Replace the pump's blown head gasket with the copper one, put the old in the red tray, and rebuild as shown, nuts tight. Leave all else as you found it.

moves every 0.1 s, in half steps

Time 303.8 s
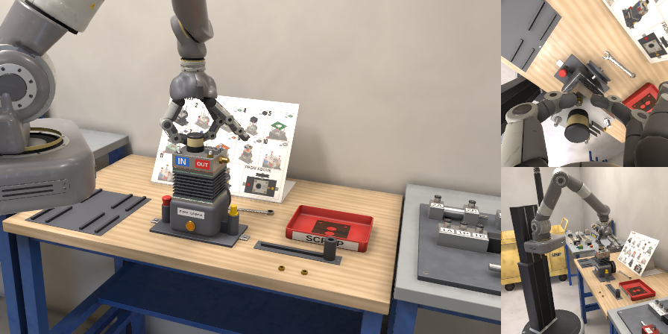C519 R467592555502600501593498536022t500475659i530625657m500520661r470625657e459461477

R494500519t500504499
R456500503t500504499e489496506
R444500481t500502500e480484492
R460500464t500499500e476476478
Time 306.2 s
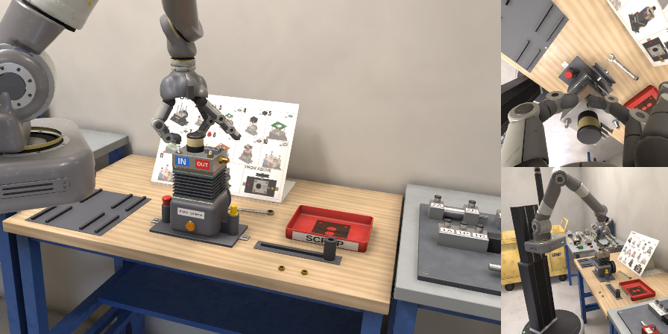C519 R461591553502600502592497538012t500478658i530625657m500513657r470625657e456459475

R543504491m500510505
R517502511m500506503
R511500535m500500499
R516502542
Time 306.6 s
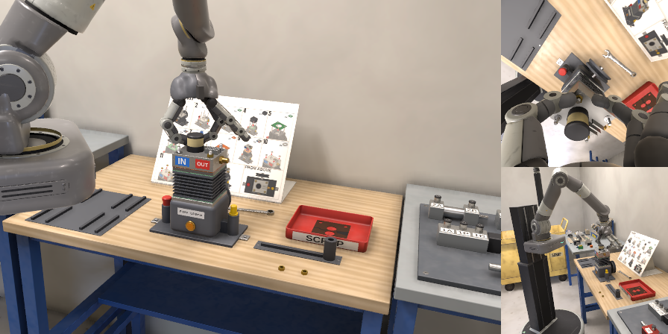C519 R467591554502600501593498536024t500474659i530625657m500522661r470625657e459461477

R494502524t500505498
R458500505
R443498483m500499500
R457500464t500499500
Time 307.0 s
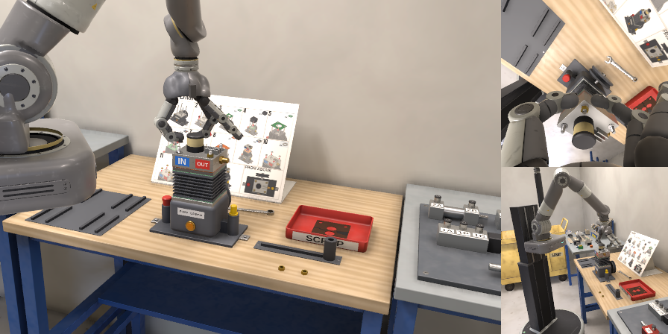C519 R460592556502600501593498535019t500479657i530625657m500521660r470625657e456460479

R496500469t500499500
R525500488
R530502482e513502482
R528504469m500504502e510500477
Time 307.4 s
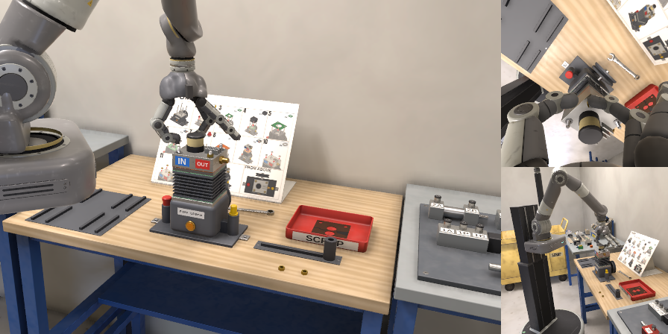C519 R460591553502600502593497537014t500478658i530625657m500515658r470625657e455459476

R538504470497502503500m500506503e518506484
R553504478496504504500m500508504
R545504492496506504500m500511505
R528502502m500514506
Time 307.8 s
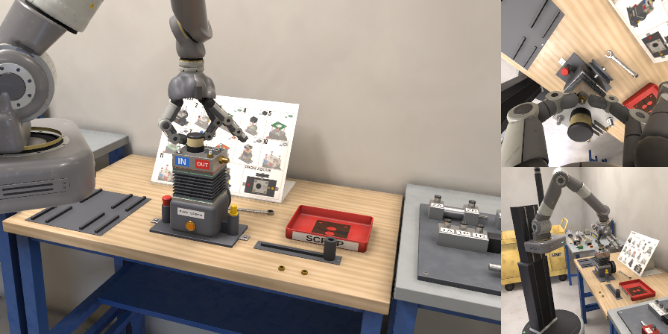C519 R466592552500600499593500536020t500477658i530625657m500519660r470625657e459461475

R513498528t500501500m500502501
R516502539m500498499
R493504531t500505499
R457502512t500505499m500498499
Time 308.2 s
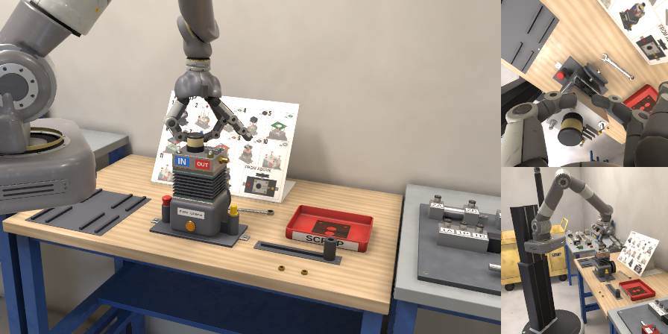C519 R467592558500600499594501535022t500476658i530625657m500522661r470625657e461463479

R447498484t500502500
R467498465
R501500466
R522500479t500499500e510500480
